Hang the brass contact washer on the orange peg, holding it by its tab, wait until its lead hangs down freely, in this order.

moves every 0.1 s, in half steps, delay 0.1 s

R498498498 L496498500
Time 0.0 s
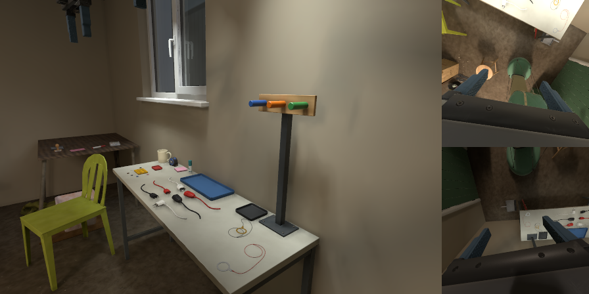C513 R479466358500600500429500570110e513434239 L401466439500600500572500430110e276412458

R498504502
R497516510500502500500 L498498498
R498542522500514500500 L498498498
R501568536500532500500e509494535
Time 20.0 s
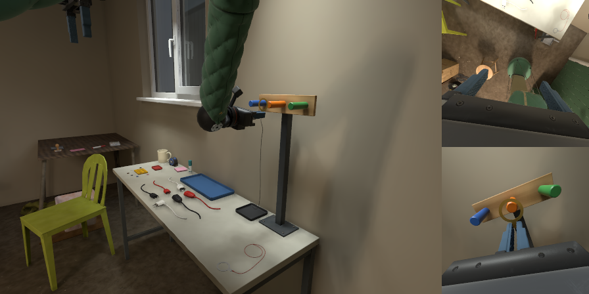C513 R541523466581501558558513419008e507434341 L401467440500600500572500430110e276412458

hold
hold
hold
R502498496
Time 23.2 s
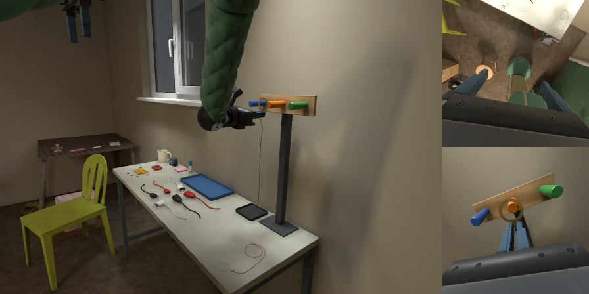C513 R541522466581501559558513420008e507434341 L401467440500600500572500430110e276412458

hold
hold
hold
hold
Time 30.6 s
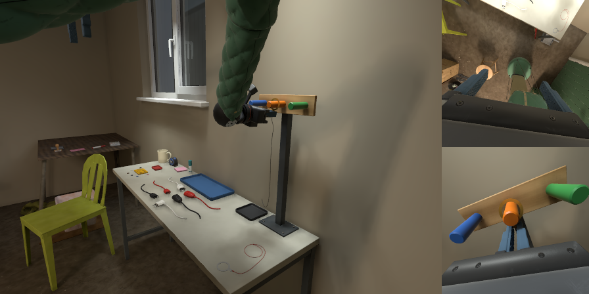C513 R553523475581506558557513419008e513444339 L401467440500600500572500430110e276412458

hold
hold
R500500496e510524507
R502502496e516532503
R504504496e514530505
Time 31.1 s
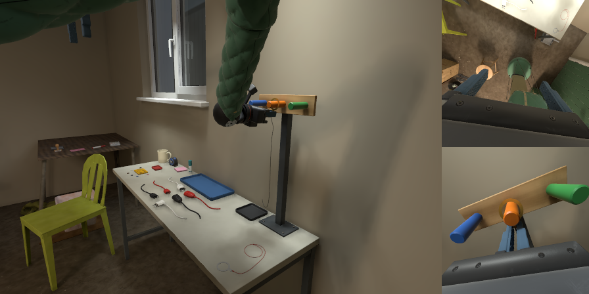C513 R553523475581506558557513419008e514444339 L401467440500600500572500430110e276412458

R502502496
hold
hold
R498496498
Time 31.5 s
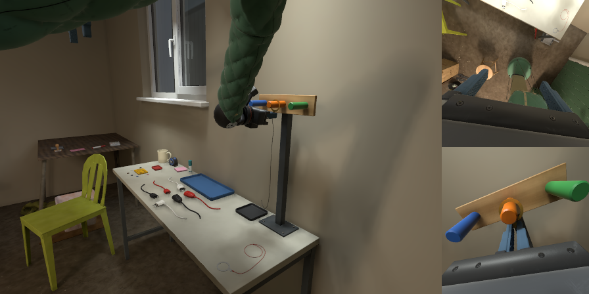C513 R554524475581506558557513419008e516447338 L401467440500600500572500430110e276412458

hold
hold
R500498496500500502522
hold
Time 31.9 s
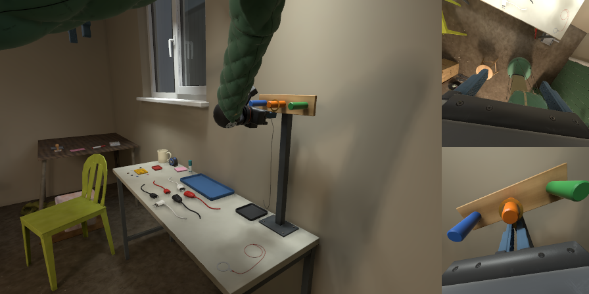C513 R553524475581506558557513419008e516447338 L401467440500600500572500430110e276412458

R500496496500500500500
hold
R498496496500500500503
R493496491
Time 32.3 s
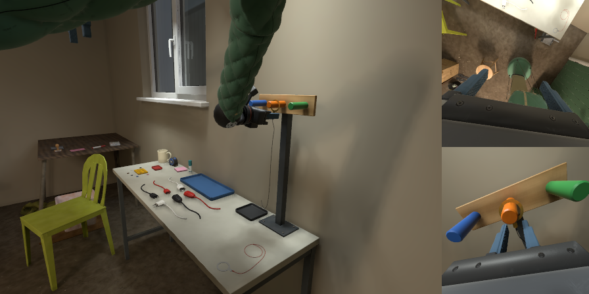C513 R554524475581507558557513419030e516447338 L401467440500600500572500430110e276412458

R485496485500500500508
R472494474e498500502
R456492465500500500511e496492498
R439490451e501492490
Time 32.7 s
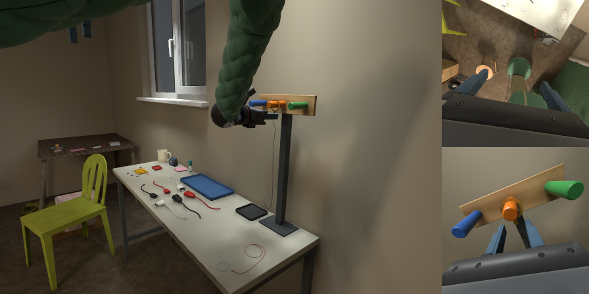C513 R551524473581507558557513419041e516445337 L401467440500600500572500430110e276412458

R428492445500500500510e511504481
R426492442e511506481
R432492447502500500506e505500488
R441492454e498494496
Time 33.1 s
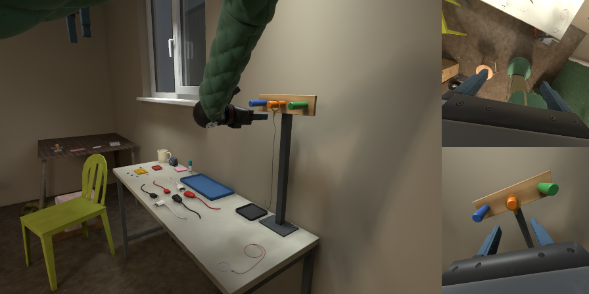C513 R537523463581507559558512419062e517443331 L401466440500600500572500430110e276412458

R453494462e498496502
R468496474
R481496483
R491498489
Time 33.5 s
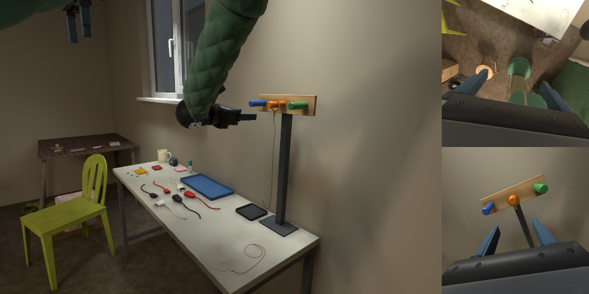C513 R526522455581506559558513419068e516440329 L401466440500600500572500430110e276412458

R496496494500500500503
hold
hold
hold
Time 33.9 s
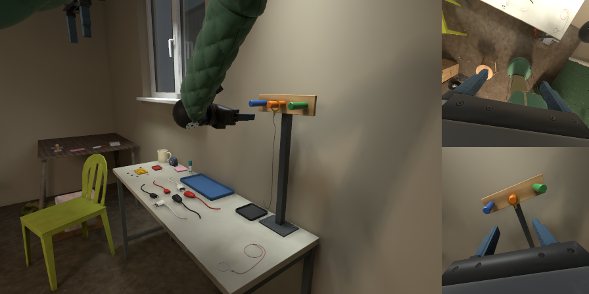C513 R525522454581507559558513419071e516440328 L401467440500600500572500430110e276412458

hold
hold
hold
R500498498
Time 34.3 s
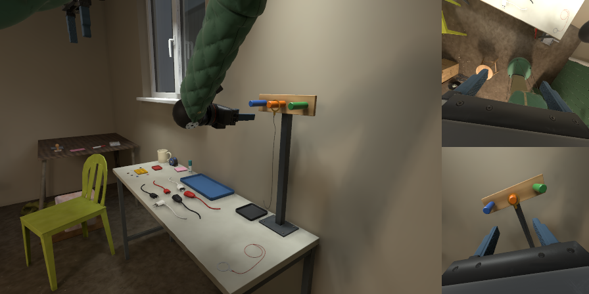C513 R525522454581507559558513419071e516440328 L401467440500600500572500430110e276412458

hold
hold
hold
hold
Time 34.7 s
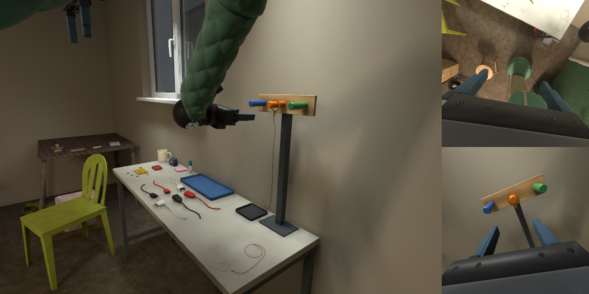C513 R525522455581507559558513419071e516440329 L401467440500600500572500430110e276412458

hold
hold
hold
hold
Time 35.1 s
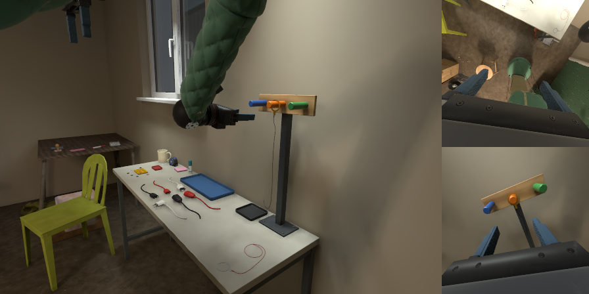C513 R525522455581507559558513419071e516440329 L401467440500600500572500430110e276412458

hold
hold
hold
hold
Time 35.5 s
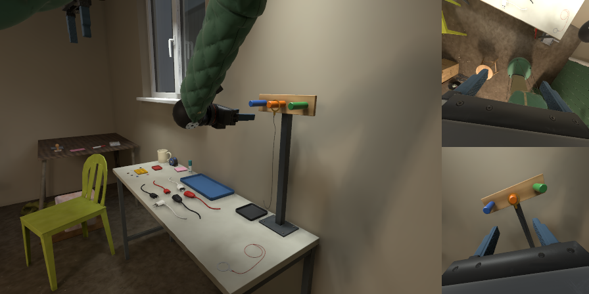C513 R525522455581507559558513419071e516440329 L401467440500600500572500430110e276412458

hold
hold
hold
hold
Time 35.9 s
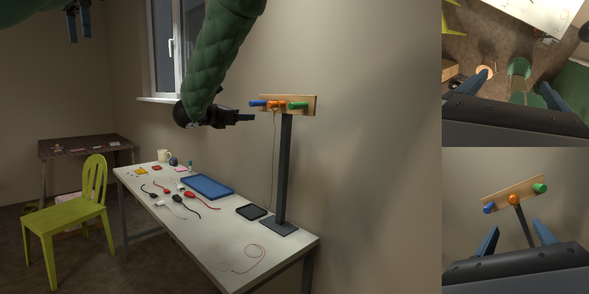C513 R525522455581507559558513419071e516440329 L401467440500600500572500430110e276412458

hold
hold
hold
hold
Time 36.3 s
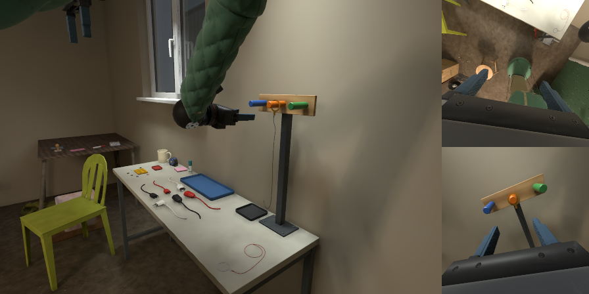C513 R525522455581507559558513419071e516440329 L401467440500600500572500430110e276412458

hold
hold
hold
hold
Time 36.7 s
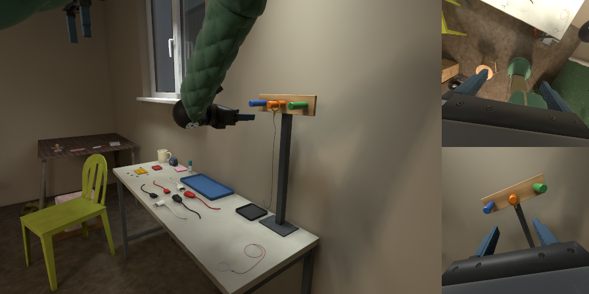C513 R525522455581507559558513419071e516440329 L401467440500600500572500430110e276412458

hold
hold
hold
hold
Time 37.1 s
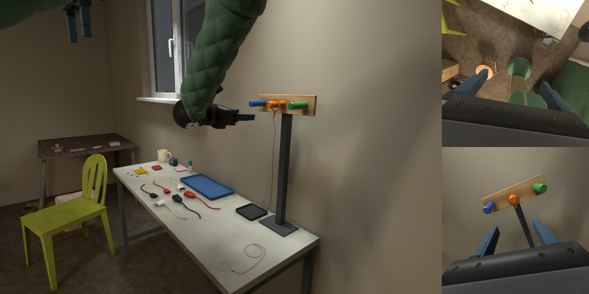C513 R525522455581507559558513419071e516440329 L401467440500600500572500430110e276412458

hold
hold
hold
hold
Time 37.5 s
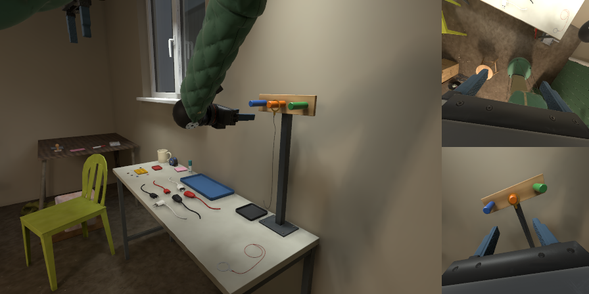C513 R525522455581507559558513419071e516440329 L401467440500600500572500430110e276412458

hold
hold
hold
hold
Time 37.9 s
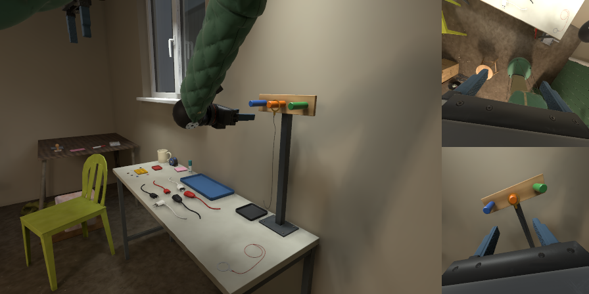C513 R525522455581507559558513419071e516440329 L401467440500600500572500430110e276412458

hold
hold
hold
hold
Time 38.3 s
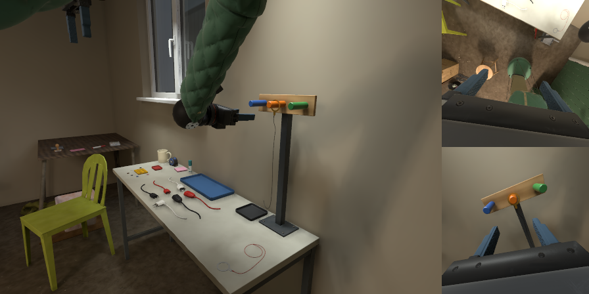C513 R525522455581507559558513419071e516440329 L401467440500600500572500430110e276412458

hold
hold
hold
hold
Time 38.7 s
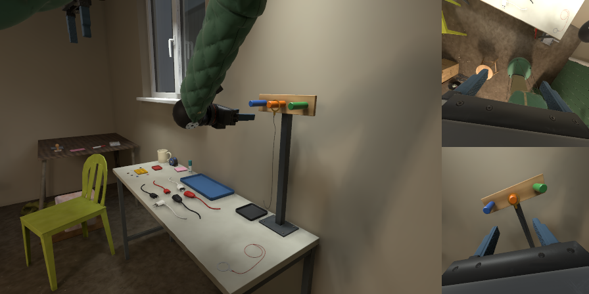C513 R525522455581507559558513419071e516440329 L401467440500600500572500430110e276412458

done
